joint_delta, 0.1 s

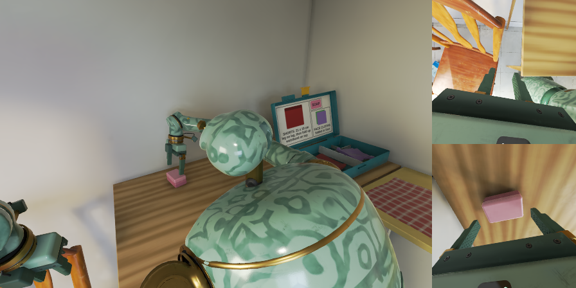R joints 127 5 -98 38 -102 108 -88, 727 -62 79, 1 20 -98, -100 4 0, 110. L joints 146 101 -79 132 159 -130 59, 399 395 153, 34 -16 -93, -42 -91 0, 38. Torso joints 87. Base. Camera -63 294 544, 73 -56 -40, -63 -77 -8

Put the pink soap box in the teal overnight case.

R500494498488501506486500 L500500500500500501500500 B500500500
